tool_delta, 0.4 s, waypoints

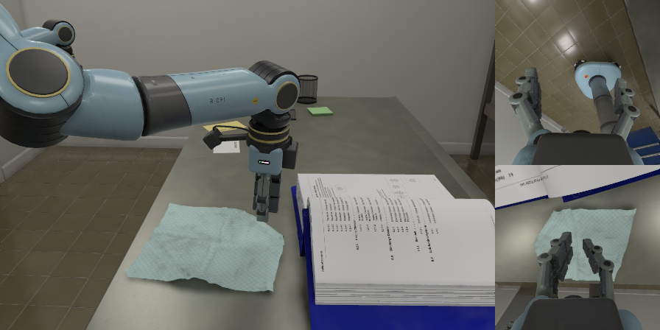R 28 387 677, -3 99 14, -20 13 -97, 18. L -515 386 1249, 0 100 0, 76 0 -65, 104. Camera 478, 0 40 92, 100 0 0

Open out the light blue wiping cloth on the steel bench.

R481441503492507551500 L500500500
